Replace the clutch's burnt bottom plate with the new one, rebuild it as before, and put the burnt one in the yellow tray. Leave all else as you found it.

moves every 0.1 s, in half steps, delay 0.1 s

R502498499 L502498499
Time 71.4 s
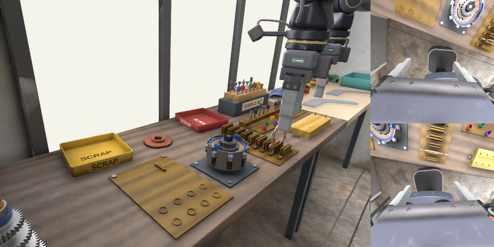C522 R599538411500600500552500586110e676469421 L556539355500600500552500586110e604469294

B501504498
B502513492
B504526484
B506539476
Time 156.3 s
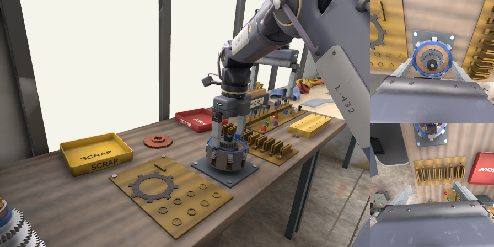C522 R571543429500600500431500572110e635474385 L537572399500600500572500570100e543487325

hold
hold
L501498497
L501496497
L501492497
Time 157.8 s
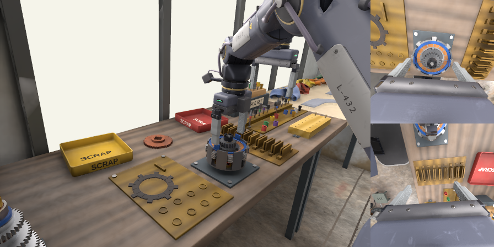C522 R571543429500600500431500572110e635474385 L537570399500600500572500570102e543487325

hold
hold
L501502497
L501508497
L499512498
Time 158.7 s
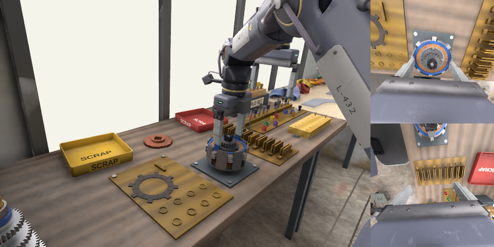C522 R572543429500600500431500572110e635474385 L537571399500600500572500570090e543487325

L499536498
L499540498
L499544498
L499544498
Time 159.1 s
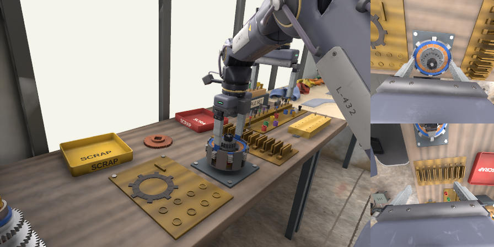C522 R572543429500600500431500572110e635474385 L537571399500600501572500570090e542487325

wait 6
L499544498
L499538498
L499526498
L498506496
L496476497500502500500
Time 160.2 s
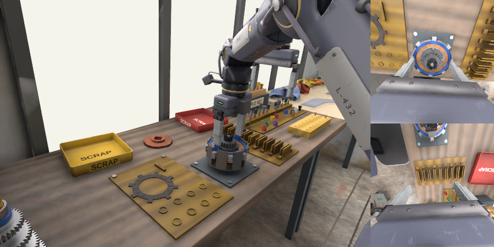C522 R572543429500600500431500572110e635475385 L537571399500600500572500570090e542488325

L490456494500508500460
L482450484500518500460
L463468473500532500460
L439486465500548500500
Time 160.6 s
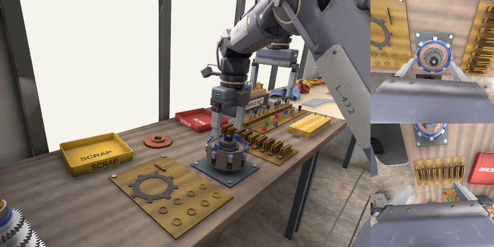C522 R571543430500600500431500572110e635475385 L535565398500600500576500565090e542486323

L421500456500562500460
L409506448500572500460
L405514445500572500472
L404526444500570500500
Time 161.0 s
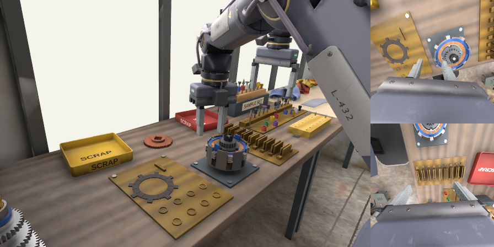C522 R571543430500600500431500572110e635474385 L520564390500600500595500530043e534485315

L408538446500564500500
L414548450500558500500
L418554453500552500500
L424552457500546500500
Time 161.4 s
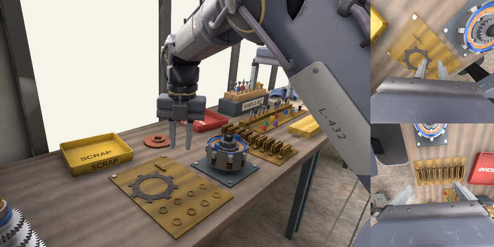C522 R571543429500600500431500572110e635474385 L501571379500600500599500485028e524489308

L438544463501538502500
L458530476501528502500
L478518486500516500500
L491506495500506500500
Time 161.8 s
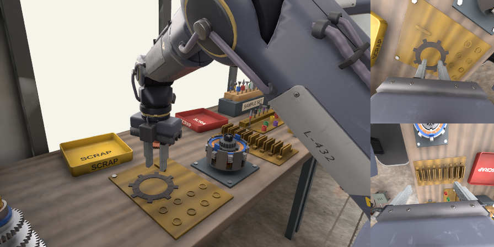C522 R571543429500600500431500572110e636474385 L488580372500600500591500459028e517493304

hold
L501498497
hold
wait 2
L502506499
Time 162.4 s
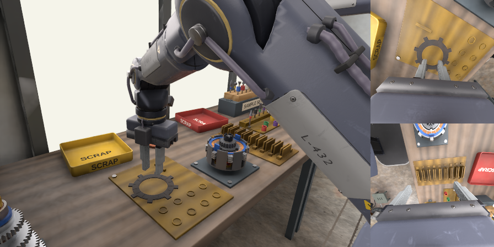C522 R571543429500600500431500572110e636474385 L487581371500600500590500456028e516494304

L502518499
L504536498
L503546496
L503542496
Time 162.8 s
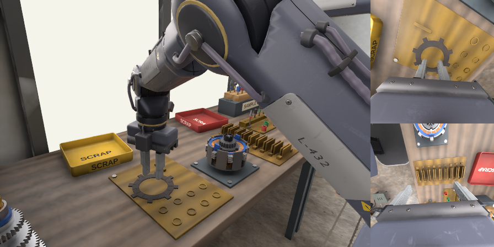C522 R571543429500600500431500572110e635474385 L487586371500600500590500456028e515495305

L501532497
L502520499
L502514499501500502525
L502506499
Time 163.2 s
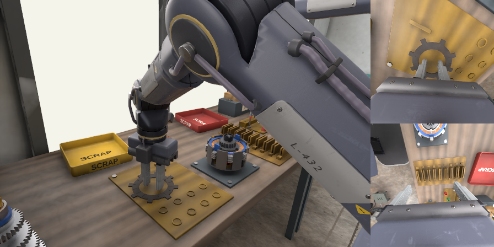C522 R571543429500600500431500572110e635474385 L487592371500600500590500456028e514498306

hold
hold
hold
hold
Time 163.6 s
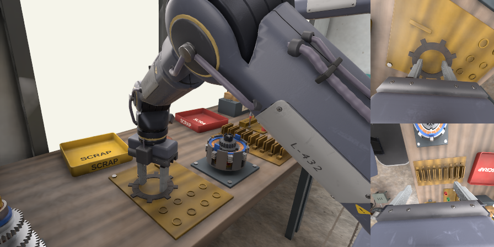C522 R571543429500600500431500572110e635474385 L487593371500600500590500456049e514498306

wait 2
L504492498
L504480498
L502460499
L500446500
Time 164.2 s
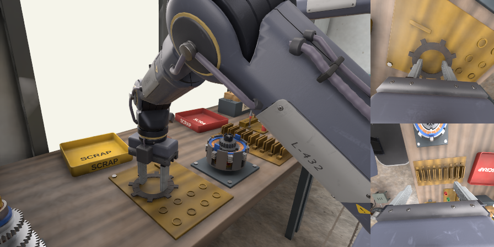C522 R571543429500600500431500572110e635474385 L487591371500600500590500456049e514497306

L500432500
L501426497
L502436499
L502458499
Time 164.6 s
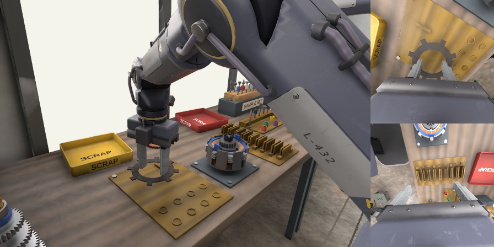C522 R571543429500600500431500572110e636474385 L487579371500600500590500456049e517493303

L502482499
hold
hold
hold
hold
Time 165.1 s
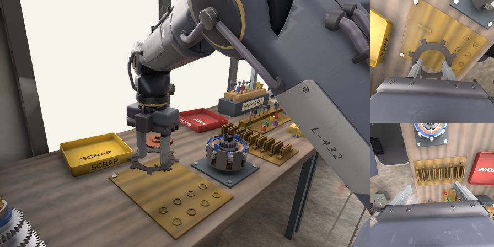C522 R571543429500600500431500572110e635474385 L487573371500600500590500456050e518491303

B504500500
B516501500
L500498500 B531501500
B545502500
L498500501 B553502500
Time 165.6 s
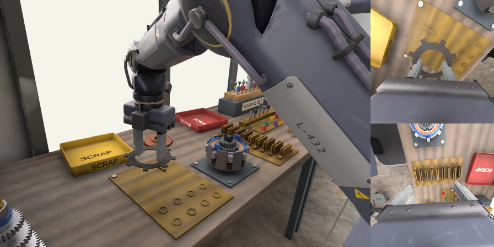C522 R568543433500600500431500572110e631475389 L483573375500600500590501456050e514491307

B552502500
B544501500
B530501500
hold
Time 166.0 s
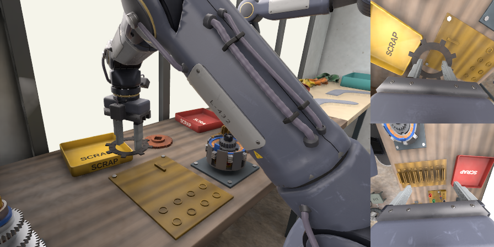C522 R552544448500600500431500572110e616474403 L467574390500600500590500456050e499491321

hold
hold
hold
hold
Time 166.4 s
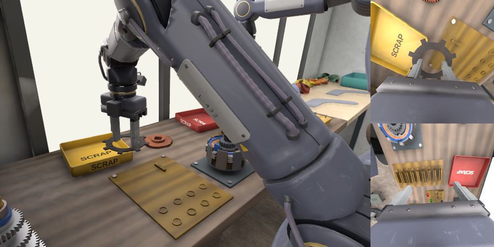C522 R551543449500600500431500572110e615474405 L466573391499600500590501456050e497491323

hold
hold
hold
L491500504
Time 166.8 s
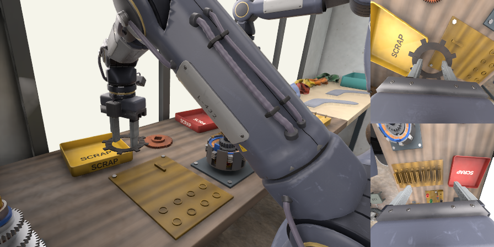C522 R550543450500600500431500572110e614474405 L466573391500600500590500456050e497491323

L476502514
L453506527
L437506539
L421508549
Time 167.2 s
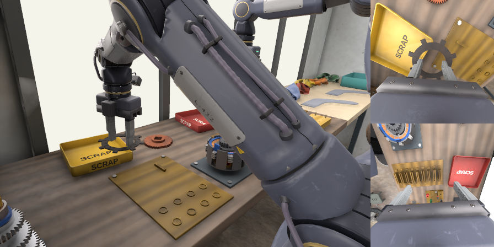C522 R550543450500600500431500572110e614474405 L461574394500600500590500456050e495495326

L419510549
L431520542
L447530532
L466546521
